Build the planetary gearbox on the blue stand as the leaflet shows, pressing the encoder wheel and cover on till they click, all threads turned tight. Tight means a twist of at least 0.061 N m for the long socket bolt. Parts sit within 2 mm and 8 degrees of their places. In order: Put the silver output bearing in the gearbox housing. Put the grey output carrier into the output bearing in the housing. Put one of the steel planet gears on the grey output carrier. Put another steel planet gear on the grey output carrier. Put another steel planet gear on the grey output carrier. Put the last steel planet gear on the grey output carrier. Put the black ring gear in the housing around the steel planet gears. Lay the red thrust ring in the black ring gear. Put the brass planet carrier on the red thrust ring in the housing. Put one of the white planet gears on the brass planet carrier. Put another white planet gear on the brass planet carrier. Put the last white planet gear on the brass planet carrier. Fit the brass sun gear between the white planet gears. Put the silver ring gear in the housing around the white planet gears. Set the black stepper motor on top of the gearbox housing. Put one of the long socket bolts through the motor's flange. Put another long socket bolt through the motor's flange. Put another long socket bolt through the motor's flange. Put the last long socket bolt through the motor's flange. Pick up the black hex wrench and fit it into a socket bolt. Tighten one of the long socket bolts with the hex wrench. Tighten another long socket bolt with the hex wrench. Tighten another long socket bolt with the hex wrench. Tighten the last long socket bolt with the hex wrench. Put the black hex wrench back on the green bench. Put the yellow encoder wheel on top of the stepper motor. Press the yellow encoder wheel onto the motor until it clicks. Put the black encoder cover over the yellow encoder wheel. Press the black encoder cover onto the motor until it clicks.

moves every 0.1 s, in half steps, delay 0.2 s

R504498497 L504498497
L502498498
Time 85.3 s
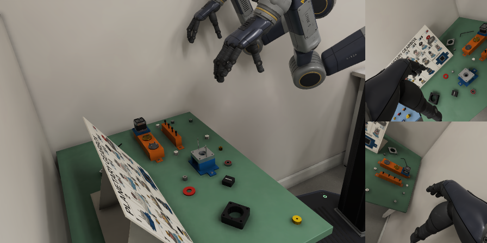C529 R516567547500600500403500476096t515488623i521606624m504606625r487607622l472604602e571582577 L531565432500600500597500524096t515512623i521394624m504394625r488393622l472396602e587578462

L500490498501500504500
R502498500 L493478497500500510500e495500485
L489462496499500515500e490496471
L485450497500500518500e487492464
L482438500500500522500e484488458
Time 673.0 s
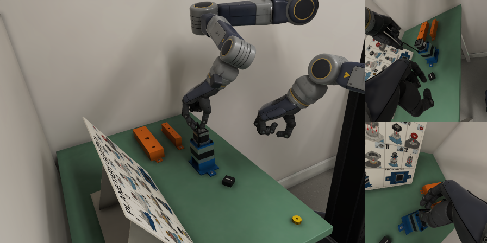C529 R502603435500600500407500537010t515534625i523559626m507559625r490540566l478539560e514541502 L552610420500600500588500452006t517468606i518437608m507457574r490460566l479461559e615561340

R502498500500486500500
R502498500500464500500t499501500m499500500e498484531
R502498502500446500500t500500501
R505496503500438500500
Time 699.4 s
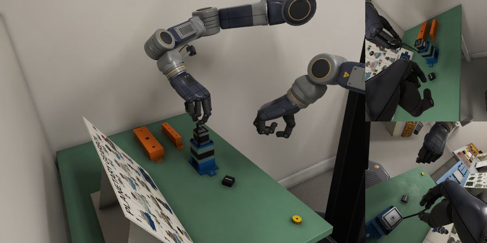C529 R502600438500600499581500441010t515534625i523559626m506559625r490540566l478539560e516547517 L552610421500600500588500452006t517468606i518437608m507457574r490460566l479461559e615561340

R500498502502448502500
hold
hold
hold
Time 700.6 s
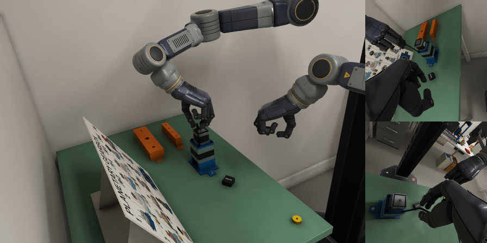C529 R502604437499600501600501497010t515534625i523559626m506559625r490540566l478539560e515546498 L552610420500600500588500452006t517468606i518437608m507457574r490460566l479461559e615561340

R489498504498602500500
R485498505500604500500t500501500e521502598
R483498505498604500500e524494589
R483498509498602500500e529486586
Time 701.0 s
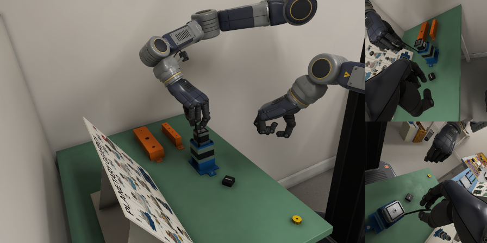C529 R500604438499600501577501437011t515534625i523559626m506560625r490540566l478539560e517549517 L552610421500600500588500452006t517468606i518437608m507457574r490460566l479461559e615561340

R488498513498596500500e526470568
R491496514498590500500m500499500e520438551
R494498513498580500500t500501499e514422528
R496498513500570502500
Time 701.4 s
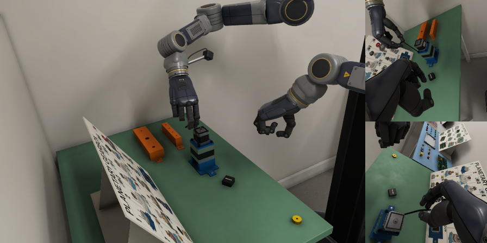C529 R497604440500600501513501401010t515534625i523559626m506560625r490540566l478539560e522545535 L552610421500600500588500452006t517468606i518437608m507457574r490460566l479461559e615561340

R500498512500562500500e506434497
R502498512500560500500e504464499
R503500514500562500500e499486494
R503500514500564500500e494498489
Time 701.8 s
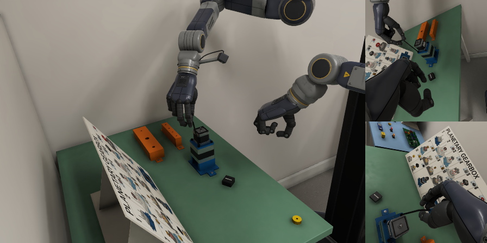C529 R495604442500600501460501408010t515534624i523559626m506560625r490540566l478539560e524528538 L552610421500600500588500452006t517468606i518437608m507457574r490460566l479461559e615561340

R502498512500566500500e488508482
R507498513498578500500e483514467
R509498515498590502500t500500501e475516448
R513498514500598502500e468518431
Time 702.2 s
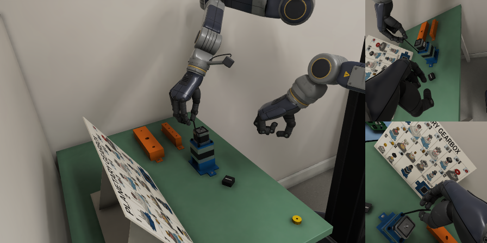C529 R496604445501600501423501437010t515534624i523559626m506559625r490540566l478539560e524527536 L552610421500600500588500452006t517468606i518437608m507457574r490460566l479461559e615561340

R517498513502602500500e466522411
R518500511502590500500t500501500e473522416
R516500507502572500500e482520430
R511500504502544500500
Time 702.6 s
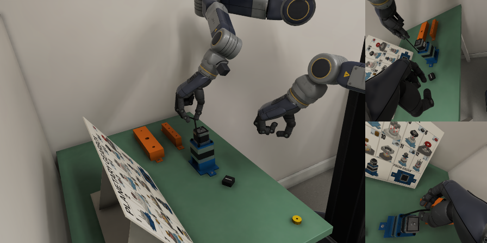C529 R498604448500600499400500502010t515534625i523559626m506559626r490540566l478539560e518531523 L552610421500600500588500452006t517468606i518437608m507457574r490460566l479461559e615561340

R507500503502518500500t500502499m500499499
hold
hold
hold
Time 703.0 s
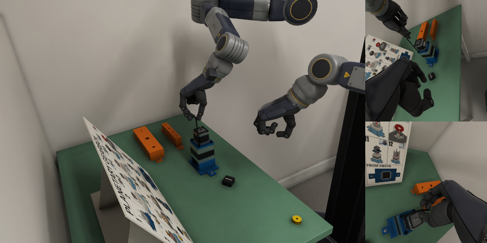C529 R500604449499600500407499537010t515534625i523559626m506559625r490540566l478539560e516533514 L552610420500600500588500452006t517468606i518437608m507457574r490460566l479461559e615561340

Rt500499500
R502498500500486500500
R504498499500462500500m500500501
R504498501500446500500e512482551
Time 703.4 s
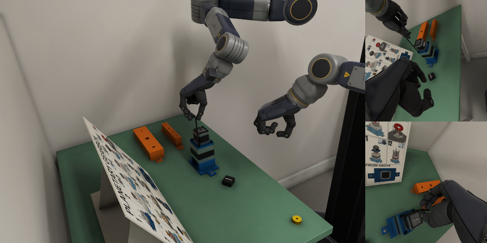C529 R500604449499600501407499537009t515535624i523559626m506559625r490540566l478539560e516533514 L552610421500600500588500452006t517468606i518437608m507457574r490460566l479461559e615561340

R503496504500438500500
R502490502500434500500e523476565
R504482501498430498500e530478571
R506482501498428498500e534478571
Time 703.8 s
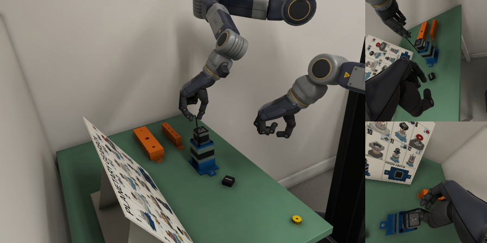C529 R500603449500600501400500502010t515534624i523559626m506559626r490540566l478539560e518530523 L552610421500600500588500452006t517468606i518437608m507457574r490460566l479461559e615561340

R504488501498428500500e534482561
R504492501500428500500e531492553
R504494501500430498500e527498544
R504496501498436498500
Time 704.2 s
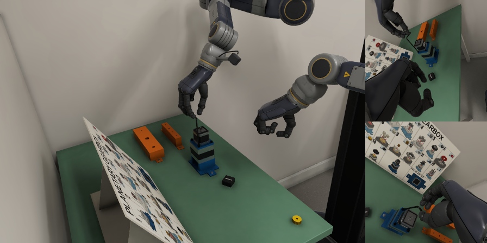C529 R501601449500600501413500450010t515534624i523559626m506559626r490540566l478539560e525525538 L552610421500600500588500452006t517468606i518437608m507457574r490460566l479461559e615561340

R503498504498440500500
R501498504498442500500
R502498502498440500500
R502500502500436500500
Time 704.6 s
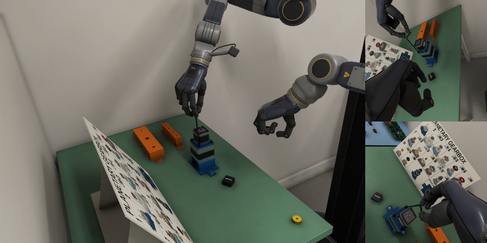C529 R501600450500600501447501415010t515534624i523559626m506559626r490540566l478539560e530525545 L552610421500600500588500452006t517468606i518437608m507457574r490460566l479461559e615561340

R502500502500434500500
R502500502500430500500e484558481
R503498504500416500500
R503498504500400502500e464536440
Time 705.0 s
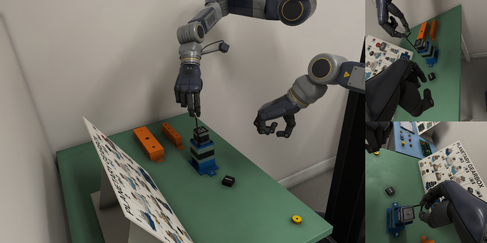C529 R501600450500600500490500400010t515534624i523559626m506559626r490540566l478539560e529537547 L552610421500600500588500452006t517468606i518437608m507457574r490460566l479461559e615561340

R503500504500392502500
R500500502500388500500e454508401
R498500502502386500500
R498498502502390502500e466486389
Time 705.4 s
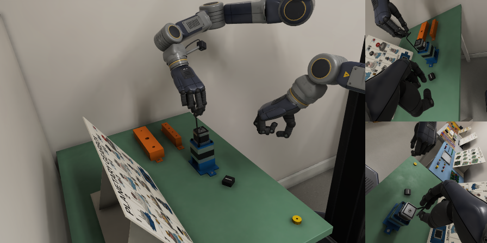C529 R501600451500600500557500418010t515534624i523559626m506559626r490540566l478539560e523546536 L552610421500600499588500452006t517468606i518437608m507457574r490460566l479461559e615561340

R500498502502406502500
R500498502502426502500
R500498502502458502500e493488454
hold
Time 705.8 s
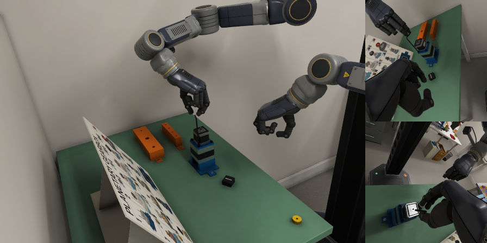C529 R501600451501600499598499482010t515534624i523559626m506559626r490540566l478539560e516544515 L552610420500600500588500452006t517468606i518437608m507457574r490460566l479461559e615561340

hold
hold
R502506502
R504512501
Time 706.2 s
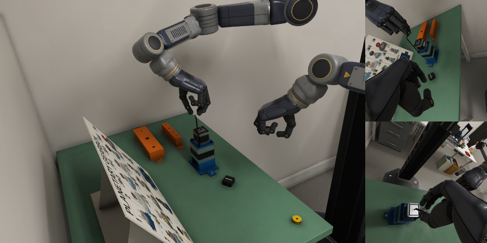C529 R500600451500600500600500501010t515534624i523559626m506559626r490540566l478539560e515543510 L552610421500600500588500452006t517468606i518437608m507457574r490460566l479461559e615561340

R504516501
R504518501498504500500
R502512502498518500500
R502502502500532500500
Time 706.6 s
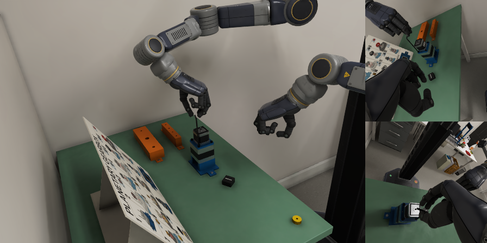C529 R501602451500600500600500501010t515534624i523559626m506559626r490540566l478539560e515544510 L552610421500600500588500452006t517468606i518437608m507457574r490460566l479461559e615561340

R504498501500548500500e505504538
R506498501500558500500
R508498500496554501500
R512498500492546500500
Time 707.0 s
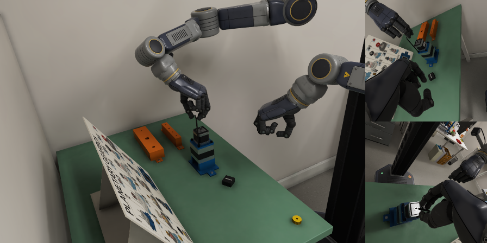C529 R501604451500600500598500478010t515534624i523559626m506559626r490540566l478539560e516546516 L552610421500600500588500452006t517468606i518437608m507457574r490460566l479461559e615561340

R515498501490550500500e525514566
R516500501488560500500m500500499e533514577
R518500498486564503500e540516578
R520500496487564505500e543514571
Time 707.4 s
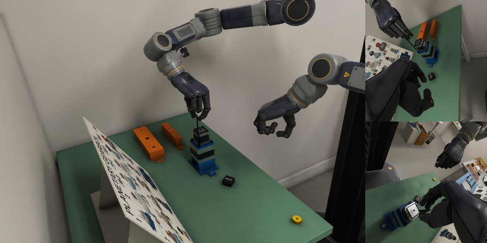C529 R503604451499600496582498442010t515534624i523559626m506559626r490540566l478539560e520549529 L552610421500600500588500452006t517468606i518437608m507457574r490460566l479461559e615561340

R519498494491564504500e541506561
R517498491493564504500t501501500e534494548
R514500489496564503500e523472536
R512500487498562500500m500499500e510452520
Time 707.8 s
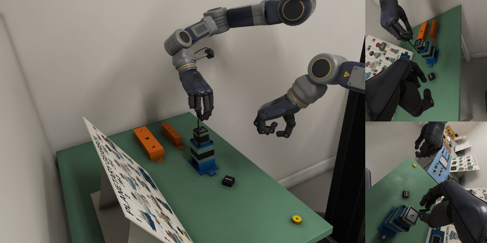C529 R506604450493599489545493411010t515534624i523559626m506560625r490540566l478539560e529551545 L552610421500600500588500452006t517468606i518437608m507457574r490460566l479461559e615561340

R510500488498558498500e502446510
R510498488498554498500e493452497
R512498487500552500500e492490491 Le500500500
R509500486500554500500e494546489
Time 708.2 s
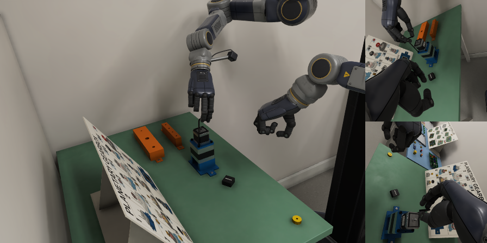C529 R508604448488599492501492400010t515534624i523559626m506560625r490540566l478539560e532542551 L552610421500600500588500452006t517468606i518437608m507457574r490460566l479461559e615561340

R505500485498558500500t501502500e492574481
R501498484498562500500
R499498484498564500500t503503500m499497500
R499500484498566500500t504504499m499497499
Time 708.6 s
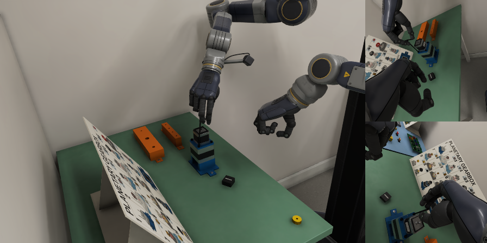C529 R509604445486599497462492408012t513533625i523559626m507561626r490540566l478539560e531548549 L552610421500600500588500452006t517468606i518437608m507457574r490460566l479461559e615561340

R498500482500568502500t505505499m499496498
R497500484500568502500m500495498e461528408
R495500485500566500500t507506499e467520405
R493500487500566500500m500494498e474520401
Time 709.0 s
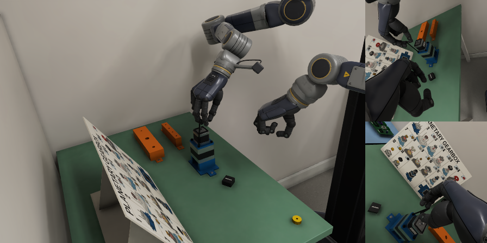C529 R509604441485599502424490436014t511532625i523559626m506562626r490540566l478539560e525559536 L552610421500600499588500452006t517468606i518437608m507457574r490460566l479461559e615561340

R494502489502550500500t509507499m499493497
R499502494507498496500
R502502500511450494500t511508498m498492496
R503500506511426494500t507507498e512468573
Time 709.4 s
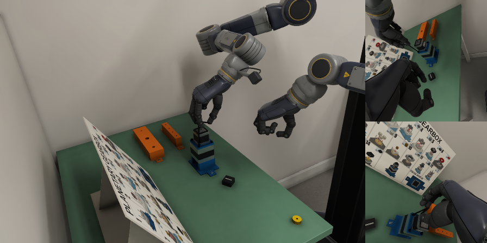C529 R507604438487599507404490474014t510532625i523559626m507562627r490540566l478539560e520563518 L552610421500600500588500452006t517468606i518437608m507457574r490460566l479461559e615561340

R505498507509420496500
R506498509513426502500t502504499
R505498507513440506500m500497499e508464539
R503498504507466505500t499501500
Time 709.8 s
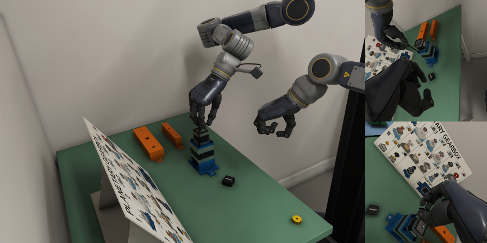C529 R508604439487599509427497432006t520537624i523559626m505558624r490540566l478539560e522558530 L552610421500600500588500452006t517468606i518437608m507457574r490460566l479461559e615561340

Rt498500500m501500500
Rt497499500m501501501
Rt497499500
Rt497497500m500502501
